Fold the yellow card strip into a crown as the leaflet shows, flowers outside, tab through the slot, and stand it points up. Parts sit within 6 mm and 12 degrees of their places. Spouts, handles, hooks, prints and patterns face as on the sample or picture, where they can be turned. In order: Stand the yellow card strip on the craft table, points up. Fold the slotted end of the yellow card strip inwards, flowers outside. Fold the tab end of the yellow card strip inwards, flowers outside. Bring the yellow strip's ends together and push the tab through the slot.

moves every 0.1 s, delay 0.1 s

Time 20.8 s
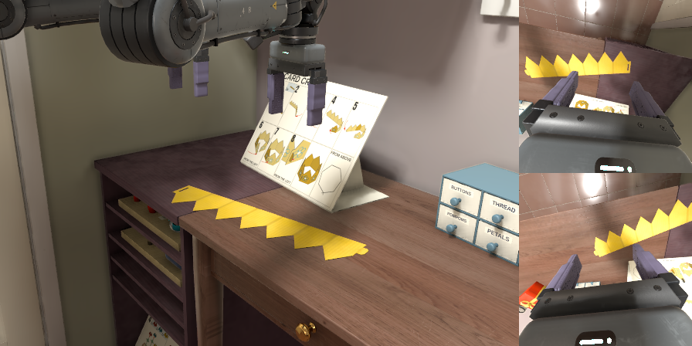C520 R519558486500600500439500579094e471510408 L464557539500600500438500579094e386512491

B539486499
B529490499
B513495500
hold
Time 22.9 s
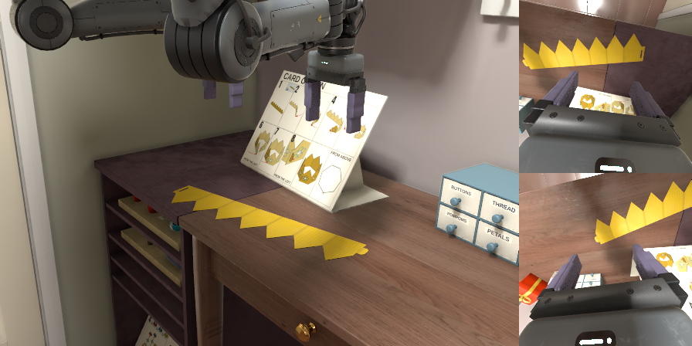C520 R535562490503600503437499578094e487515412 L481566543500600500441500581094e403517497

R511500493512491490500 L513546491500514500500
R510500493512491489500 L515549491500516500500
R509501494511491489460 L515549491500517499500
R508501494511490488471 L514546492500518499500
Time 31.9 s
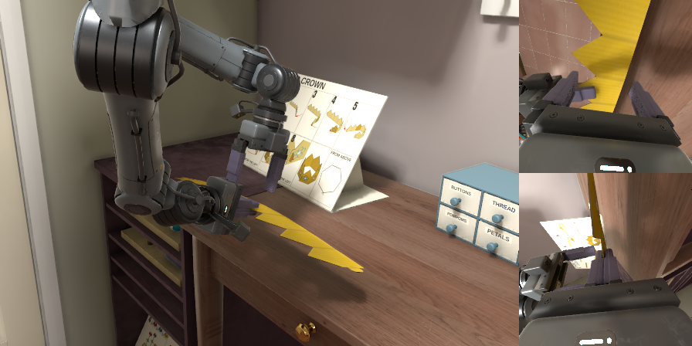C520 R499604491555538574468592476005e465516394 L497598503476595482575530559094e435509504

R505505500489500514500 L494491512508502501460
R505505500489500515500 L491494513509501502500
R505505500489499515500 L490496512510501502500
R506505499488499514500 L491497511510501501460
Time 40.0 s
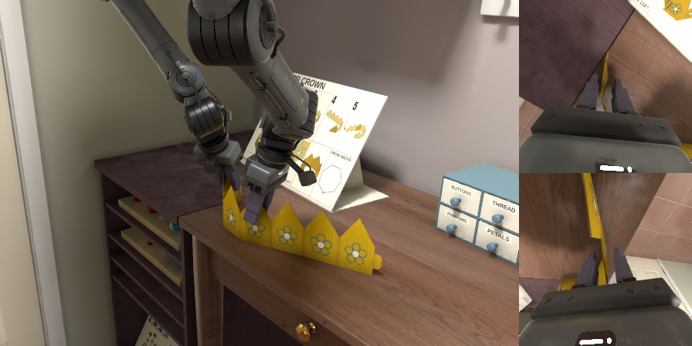C520 R499614499477596512452500412038e492512421 L485613543524587544588500453034e421496546

hold
hold
hold
R503488499e494503492 L497489494
R506474497 L494477488500499500500
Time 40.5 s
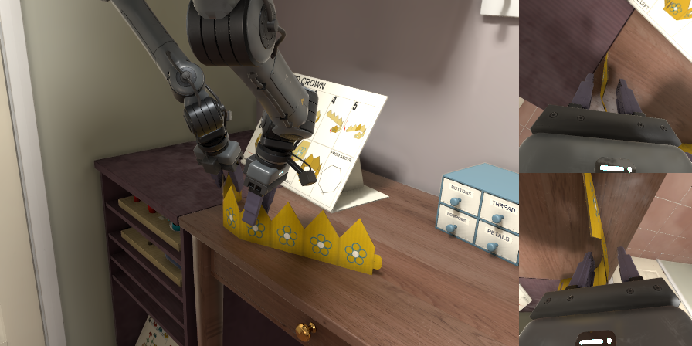C520 R500613499477596512452500412043e492512421 L485613543524587544588500453042e421496546

R511467493498500498500 L493470482498495499500
R516466491497500495500 L495469478495491498500
R517474491497500494500 L498475479493488498500
R516483491496500493500 L501483482492485498500
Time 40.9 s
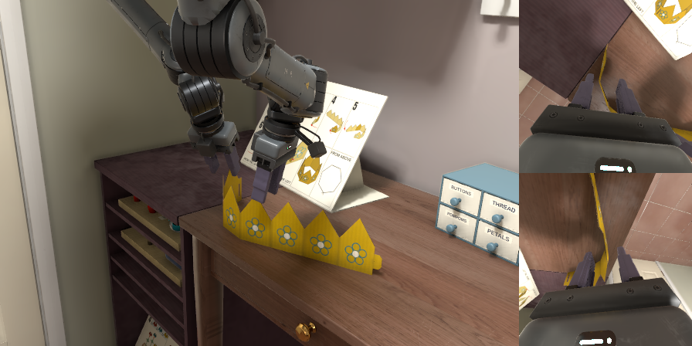C520 R505599496482598510452500412043e488514414 L483600535521589541592496461042e414494550

R515489491496500493500 L503489484491484498500
R514492492496500493500 L504492485491484497500
R514495492496500493500 L504494486491484497500
R514497493496500493500 L504496486492485498500
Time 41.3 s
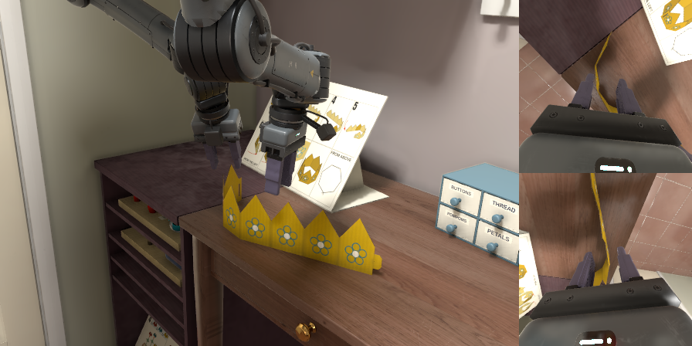C520 R511594492492600504452500412043e490515411 L484595527516593533598488485042e408499545

R513498493496501492500 L505497487492485498500
R512499493496501492500 L505498487491484497500
R512500493496500493500 L505498487491484497500
R513499493496500493500 L505498487491485497500
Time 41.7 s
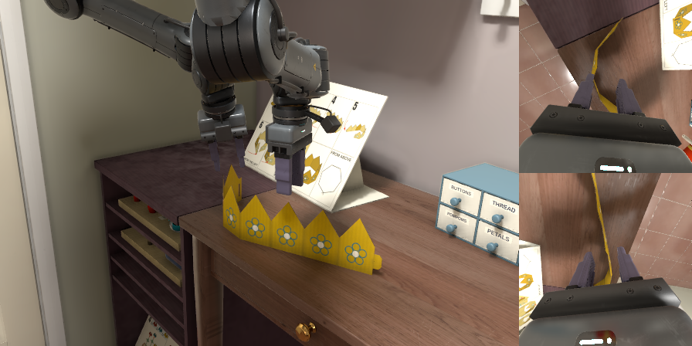C520 R517594489504600498451500413043e494514408 L486594522513596524598484511042e404505538

R513500493496500493500 L506499487492485497500
R512501493496500493500 L506500488492484498500
R513501493496500492500 L506500488491484498500
R513501492496500492500 L506500487491485497500
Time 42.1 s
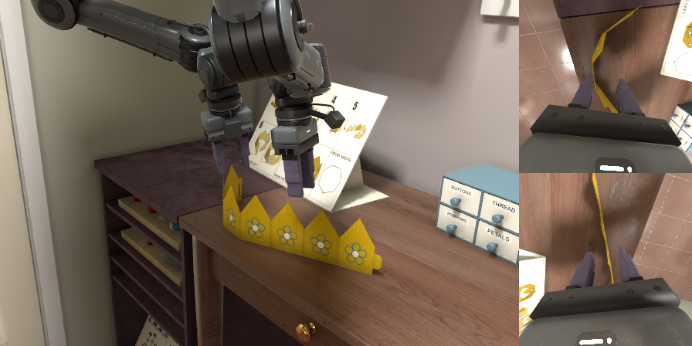C520 R523594486515599492451500413043e500513407 L488594516512598514592484537042e403509529

R513502493496500493500 L505501487492485497500
R512503493496500493500 L506501487492485497500
R513502493496500493500 L507501487491484497500
R513503492496500493500 L506502487491484497500
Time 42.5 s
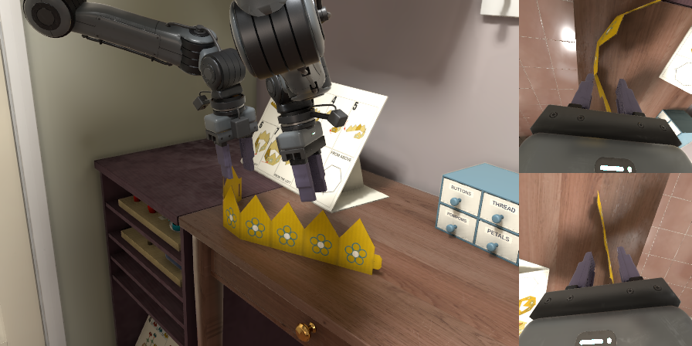C520 R528595483526596486451500413043e505511407 L491594510514599504580486559042e402512521

R512503493496501493500 L506503487491485497500
R512503493496500493500 L507502488491485497500
R513503493496500492500 L506502488492485498500
R512504493496500493500 L507502487492485498500
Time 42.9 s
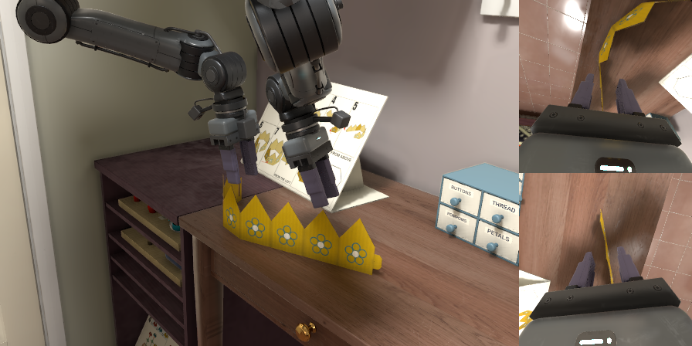C520 R534596479536591480451500413043e510509409 L494595505518598494563493578042e401515514

R510503494497500494500 L505503489493487498500
R508502496498500495500 L504502493495490498500
L502501496497495498500
L501500499499499499500
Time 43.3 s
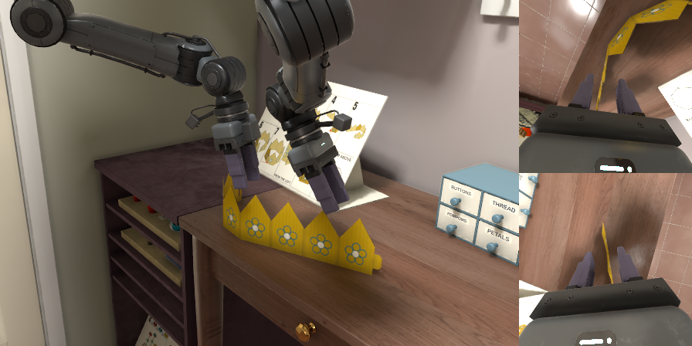C520 R538597477544587476451500413043e513508411 L496596501523597488548499588042e400516508

R500500501
R500500500
R501501499499500500483 L501501499500500500483
R506511497 L503512498
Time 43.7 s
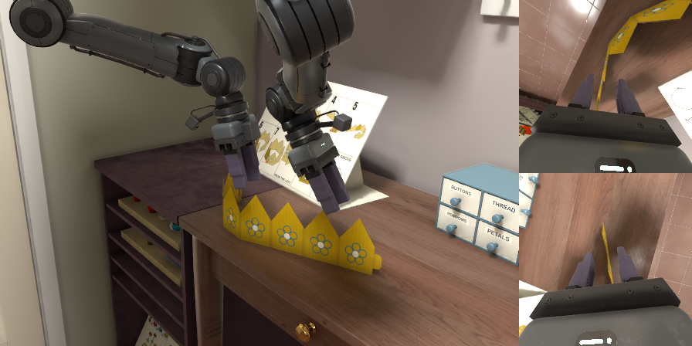C520 R538597477544587476451500413043e513508411 L496596501523597488548500588042e400516507

R511521496 L506523498500501500500
R515528493 L508531497
R515530492 L508533496
R513524493 L506527497
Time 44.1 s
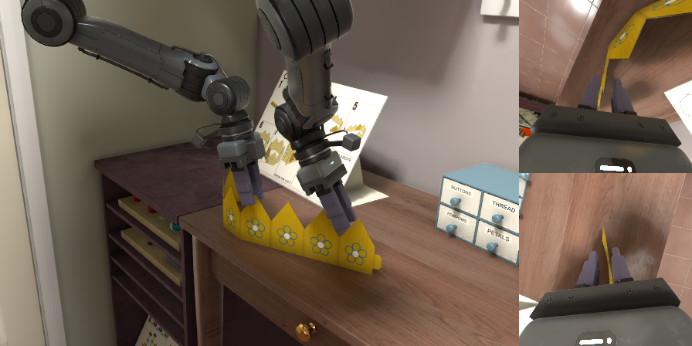C520 R543607474544586475451500413026e513507415 L499607499523597488548500588025e405516509

R508516496 L504518498
R504508498 L502509499
hold
R500500500 L500500500
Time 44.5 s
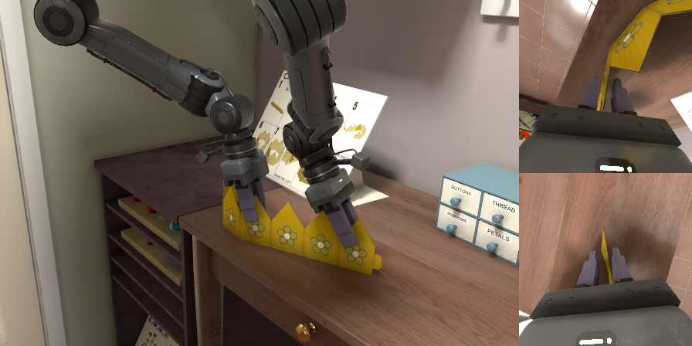C520 R547614473544586475451500413026e512506420 L500614498523597488548500588025e411515508

R500500500500500500474 L499500500500500500475
hold
hold
hold
